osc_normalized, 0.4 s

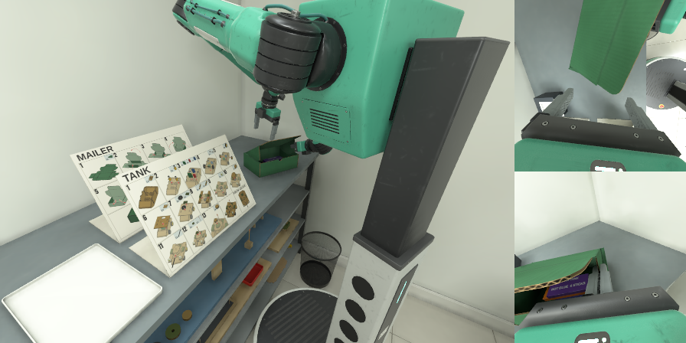R 543 -261 115, 94 -5 -35, -7 -100 -3, 2. L 520 -46 233, 22 -2 -97, -97 -11 -22, 100. Base. Camera -300 574 547, 73 -52 -45, -57 -82 3

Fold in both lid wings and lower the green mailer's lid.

[0.002, -0.003, -0.001, 0.000, 0.000, 0.000, 1.00, -0.031, -0.569, -0.214, 0.045, 0.257, -0.184, -0.98, 0.000, 0.000, 0.000]
